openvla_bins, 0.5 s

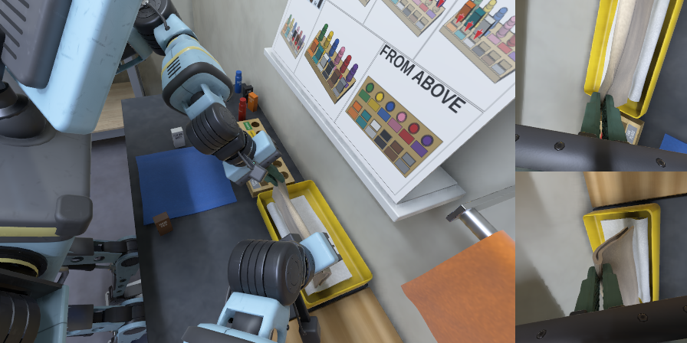R 115 164 491, 50 22 83, -75 59 30, 7. L 44 17 607, 59 44 68, -76 58 29, 5. Base. Camera 1440, 9 -64 -77

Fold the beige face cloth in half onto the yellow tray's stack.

159 126 144 132 135 122 18 159 126 144 131 135 122 7 128 128 128
